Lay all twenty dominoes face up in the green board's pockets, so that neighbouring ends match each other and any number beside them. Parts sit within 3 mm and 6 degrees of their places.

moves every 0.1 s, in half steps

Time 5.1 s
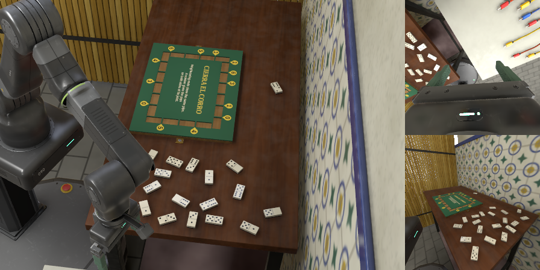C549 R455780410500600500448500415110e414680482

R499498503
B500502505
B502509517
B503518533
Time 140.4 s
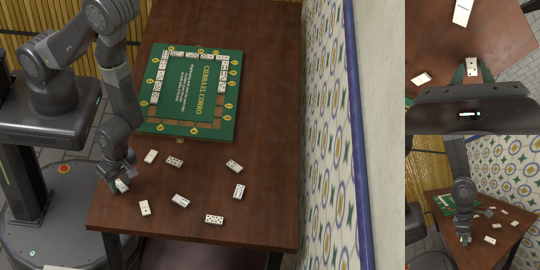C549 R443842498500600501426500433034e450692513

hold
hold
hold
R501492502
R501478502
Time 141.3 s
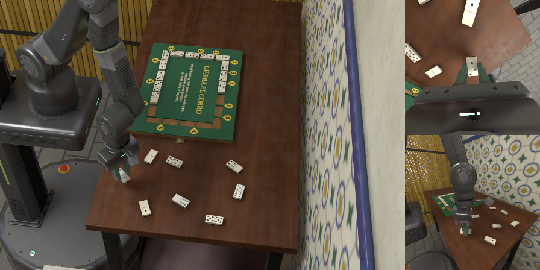C549 R446831501500600500423500436023e443682523

R559466571500518500500
R564480577500520500500
R565490579500522500500
R567496578502522499500
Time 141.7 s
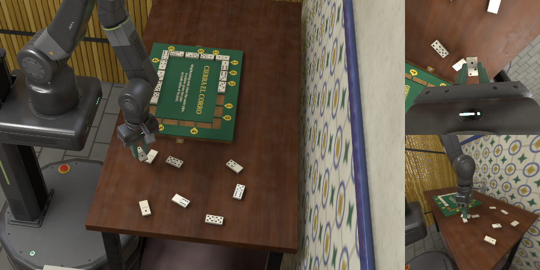C549 R460826517499600499414499448023e446678540

R568498580502522499500
R565500579502522499500
R565500579502522499500
R565500579502522499500
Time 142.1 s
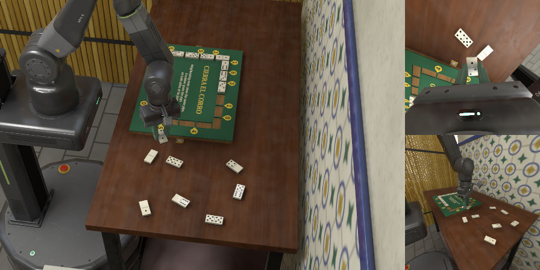C549 R475825535500600500407499463023e451679554

R567500578502522499500
R567500578502522499500
R564500577500522500500
R564500577500520500500
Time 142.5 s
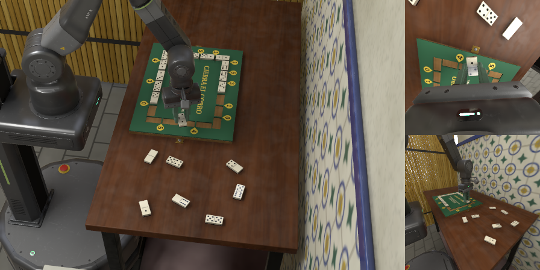C549 R490826552499600500402499480023e455682566

R564498577501520497500
R564498577501522497500
R563500575502522499500
R562502574500522500500
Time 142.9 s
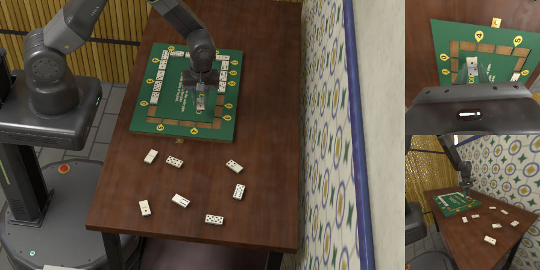C549 R504826569500600500400500496023e459687576

R558506569500520500500
R551512564502520499500
R543518552502518499500
R533524539502512499500
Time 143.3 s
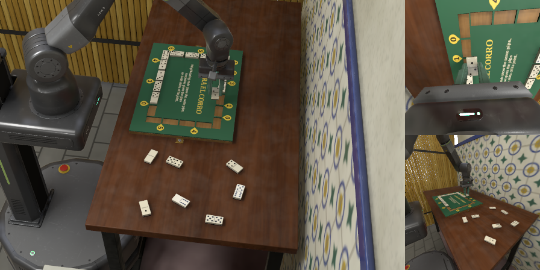C549 R516829583499600500401499511023e464693584

R523528527502506499500
R512528514
R503522505499500498500
R500516500
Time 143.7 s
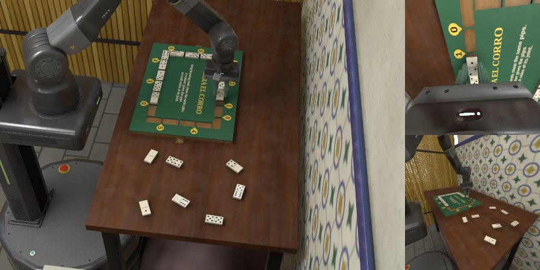C549 R520835587500600500401500514023e469699587

R499508498
hold
hold
R497504499
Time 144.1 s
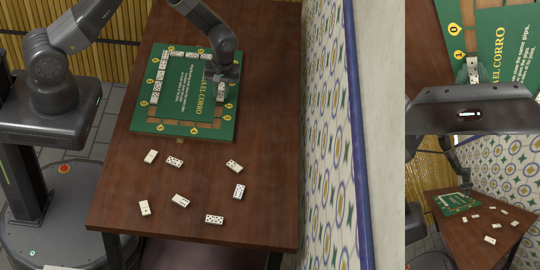C549 R520836587500600500401500514023e469700587

R496508497
R497510499
R499510498
R499508498
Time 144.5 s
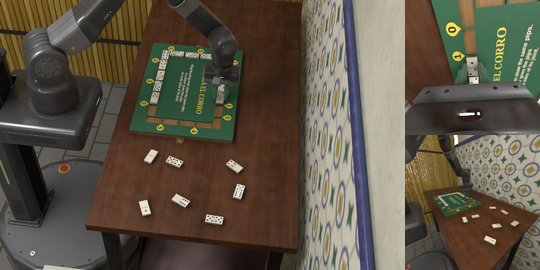C549 R520839587500600500401500514023e470701587

R497506499
R497502499
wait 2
R499500498500500500515
hold
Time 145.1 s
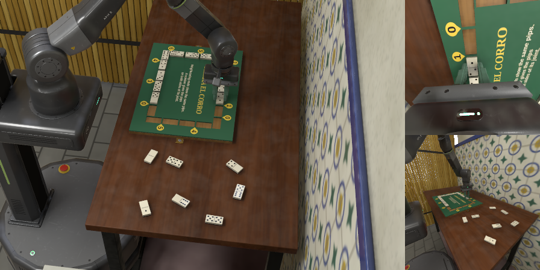C549 R520839587500600500401500514023e471702588

hold
R497500499
hold
hold
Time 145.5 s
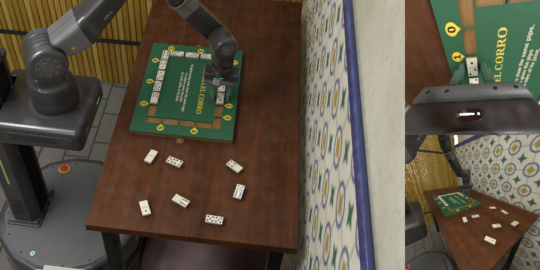C549 R520839587500600500401500514038e471702588

R499490498
R499476498
R493460490
R485448476500498500500
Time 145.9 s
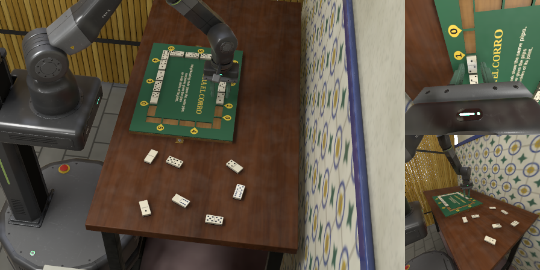C549 R519833585500600500401500513038e468698586

R473450451500494500500
R459462424500492500500
R451474408500492500500
R448484403500490500500
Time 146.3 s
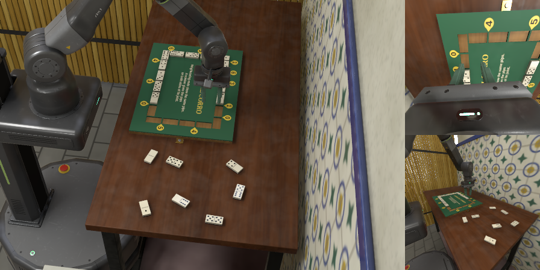C549 R510826569500600500400500507038e462689577

R447492401500490500500
R447498401500490500500
R448500403498490501500
R448498403498490501500
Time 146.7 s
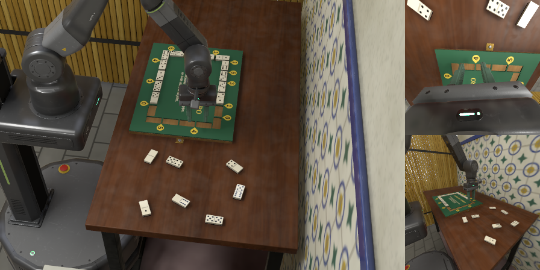C549 R499826547500600500400500500038e459685564

R448498403500490500500
R448500403500490500500
R448500403498488501500
R448498403498488501500
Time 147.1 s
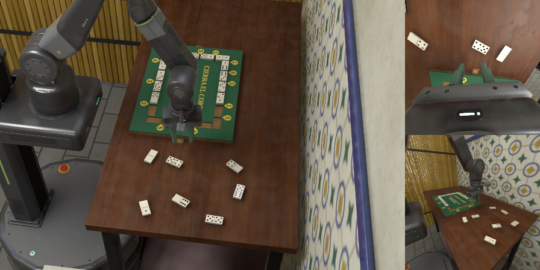C549 R488826526500600501400500491038e456683550

R448498403498490501500
R446500404498490501500
R448500403500490500500
R448498403500490500500
